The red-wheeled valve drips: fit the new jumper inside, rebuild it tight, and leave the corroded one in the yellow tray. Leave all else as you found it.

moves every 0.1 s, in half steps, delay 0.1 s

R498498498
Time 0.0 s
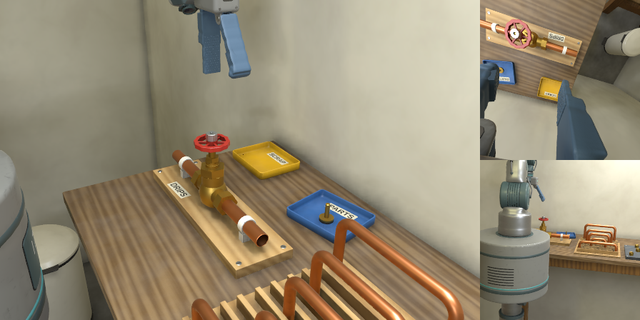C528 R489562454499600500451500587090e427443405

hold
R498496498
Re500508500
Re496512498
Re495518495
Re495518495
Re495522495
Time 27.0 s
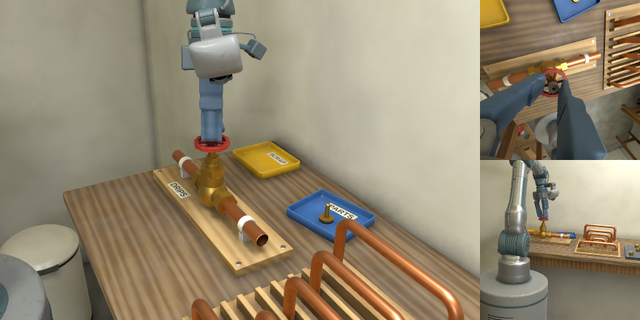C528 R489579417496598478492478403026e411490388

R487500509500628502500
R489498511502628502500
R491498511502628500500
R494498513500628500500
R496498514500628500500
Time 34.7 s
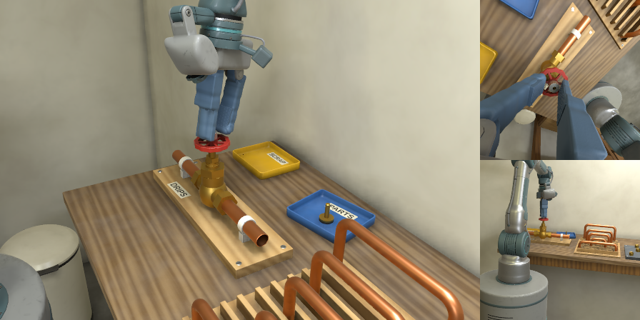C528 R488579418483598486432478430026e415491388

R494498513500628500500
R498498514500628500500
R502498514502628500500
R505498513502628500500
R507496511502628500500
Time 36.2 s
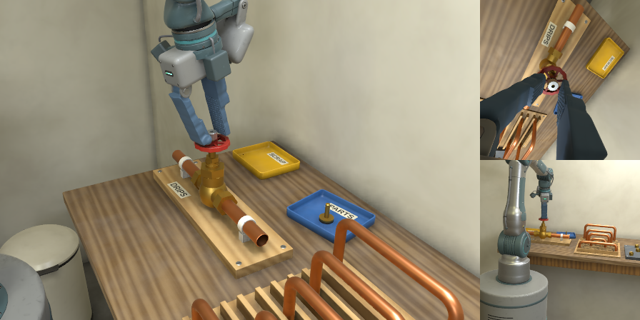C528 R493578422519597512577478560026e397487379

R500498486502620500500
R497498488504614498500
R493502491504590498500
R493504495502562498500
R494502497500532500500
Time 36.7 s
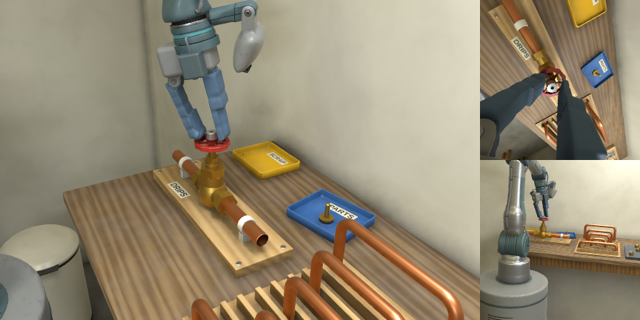C528 R493579419521597493593478471026e399488381

hold
hold
R498498500500498500474
hold
hold
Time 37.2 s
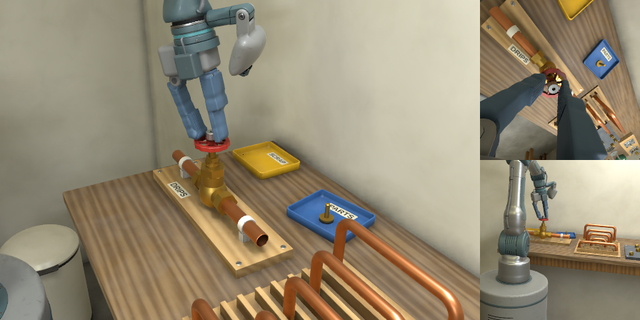C528 R493579419520597490588478458023e400488382

hold
hold
R504496502502468498500
R503496506504426498500
R503496510506394499500
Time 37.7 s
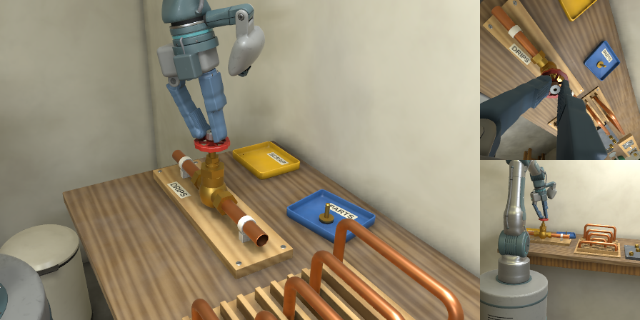C528 R492580420521598492591478464016e399488382

R501496510502386498500
R499496510500384498500
R495496507500384498500
R493498507500382498500
R491498505498378498500
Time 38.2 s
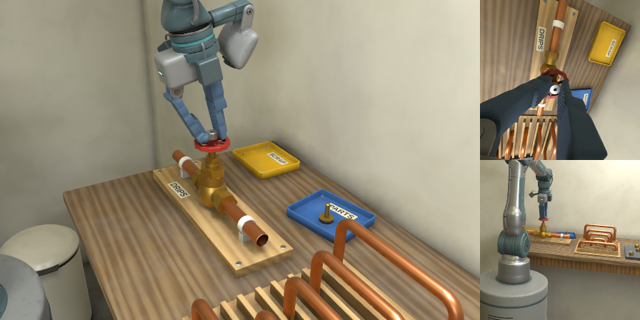C528 R492579422517597514582478553016e396487379

R492498503498374498500
R490498501500374498500
R490498499500372500500
R490498497500372500500
R491498493500372498500
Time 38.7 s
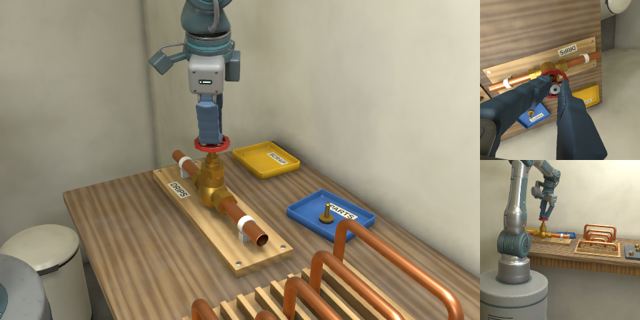C528 R489579423496597522493478597016e405488381

R493498491500372498500
R493498489500372498500
R495498487500372498500
R497498488500372498500
R502498486498372498500
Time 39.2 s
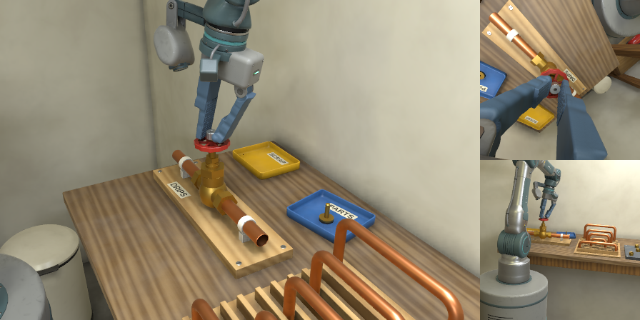C528 R487579421478597507410477538016e415491385

R504498486498372498500
R508498487498372500500
R509498489500372500500
R511498491500372498500
R513498493500372498500
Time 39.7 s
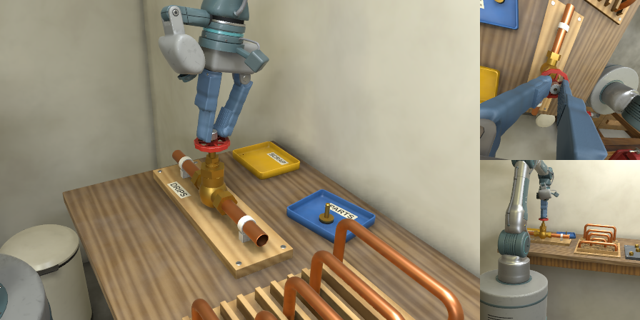C528 R488579419484597484425477437016e415491389

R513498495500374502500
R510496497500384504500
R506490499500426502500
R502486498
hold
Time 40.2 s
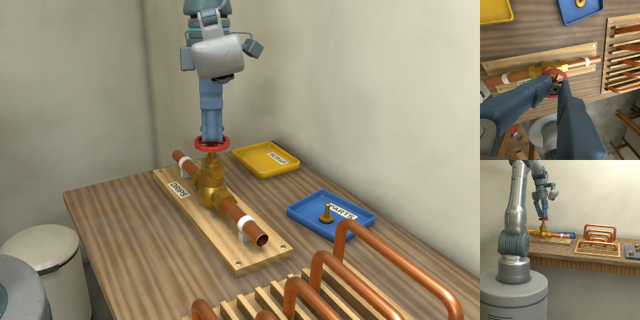C528 R490579418502597478509478403016e409490387

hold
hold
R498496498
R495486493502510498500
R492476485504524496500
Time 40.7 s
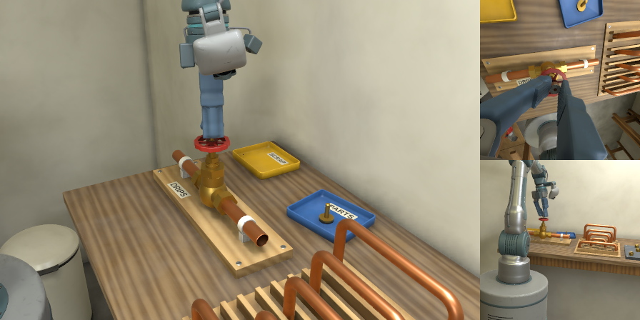C528 R490578418503597478510478403016e408489387

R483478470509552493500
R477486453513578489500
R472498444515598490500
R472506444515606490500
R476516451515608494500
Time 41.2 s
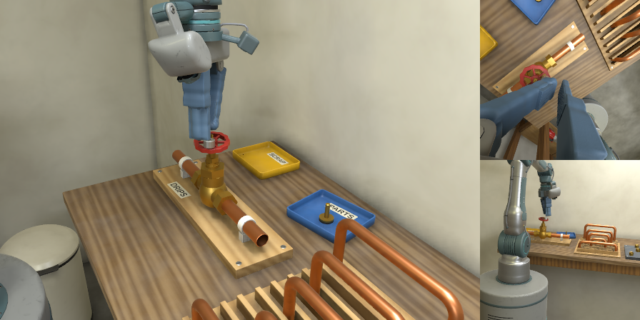C528 R486575408499599487452489413000e401488382

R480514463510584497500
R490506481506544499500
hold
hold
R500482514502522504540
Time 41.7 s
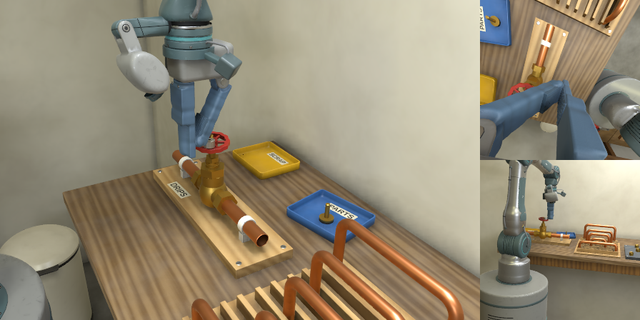C528 R483577402497600495417495445000e397487379

R502466530503548510540
R508466551502572518540
R511480562499584524540
R510490554497574522528
R504494537498554516500
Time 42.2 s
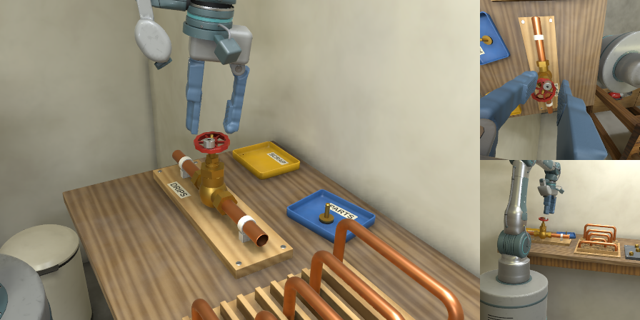C528 R485572412483599500402483493042e406488382

R498496520499530508500
R499498510500516504500
hold
hold
hold
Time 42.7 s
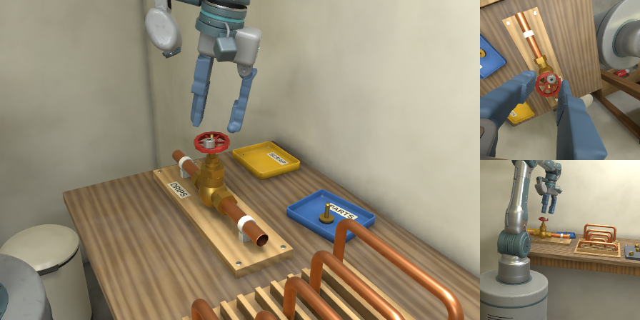C528 R486571416478597502403478513042e412490384

R498512498502498500484
R498526498
R498536498
R498534500
R498526498
R502516498
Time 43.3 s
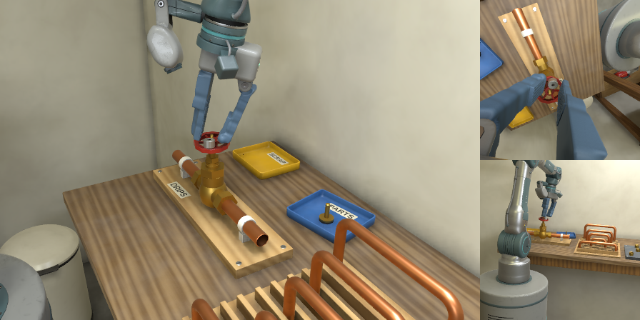C528 R486578416477597503403477512026e413490384

R502508498
R500502500
hold
R498498500500500500490
R498498500500500500490
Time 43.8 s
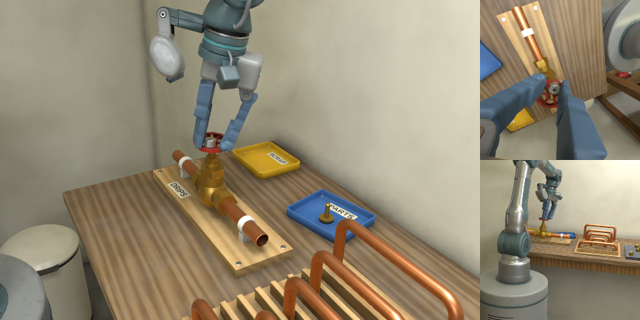C528 R486580416478597503403477512026e414490385

R498498500500500500490
hold
R498498500500500498492
R498498500500500498492
R496498500500500500492
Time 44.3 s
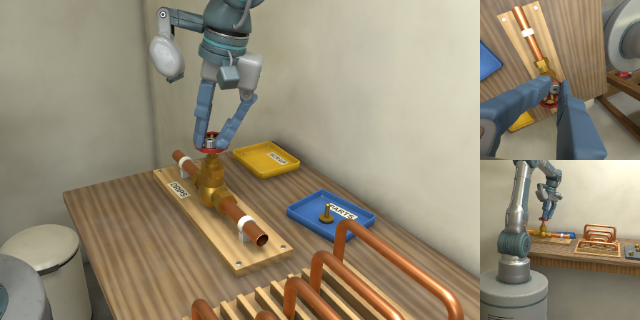C528 R486580416478598503403478512016e414490385

hold
hold
hold
R498480498500502500500
R495468491500506498500
R488472466500524498500
